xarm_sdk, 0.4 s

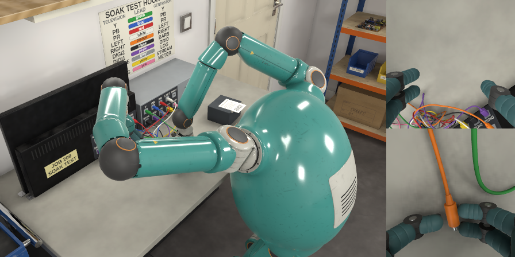R 320 89 851, -4 -11 -99, -15 -98 12, 15, tips 0 -17 129, 12 16 131, -12 16 131. L 393 331 1039, 5 -5 -100, 74 67 0, 75, tips 0 46 146, 12 -46 147, -12 -46 147. Base. Camera -369 912 1785, 52 -63 -57, -77 -64 1
right.set_servo_cartesian([319.9, 88.6, 850.8, 173.4, 1.2, -9.0])
right.set_gripper_position(104)
right.move_thumb(0.0, -16.7, 129.0)
right.move_index(11.5, 15.7, 130.7)
right.move_middle(-11.5, 15.9, 130.9)
left.set_servo_cartesian([393.1, 330.8, 1038.9, 179.9, 4.0, 132.1])
left.set_gripper_position(505)
left.move_thumb(0.0, 46.2, 145.6)
left.move_index(11.5, -45.8, 146.8)
left.move_middle(-11.5, -45.8, 146.7)
base.move(0.0, 0.0, 0.0)

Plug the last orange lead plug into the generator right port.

right.set_servo_cartesian([334.7, 85.6, 849.5, 173.4, 1.2, -8.8])
right.set_gripper_position(107)
right.move_thumb(0.0, -17.5, 129.3)
right.move_index(11.5, 15.5, 131.1)
right.move_middle(-11.5, 16.1, 131.1)
left.set_servo_cartesian([393.5, 330.5, 1038.6, 179.9, 3.9, 132.1])
left.set_gripper_position(504)
left.move_thumb(0.0, 47.0, 145.1)
left.move_index(11.5, -45.7, 146.9)
left.move_middle(-11.5, -45.7, 146.7)
base.move(0.1, -0.1, 0.0)
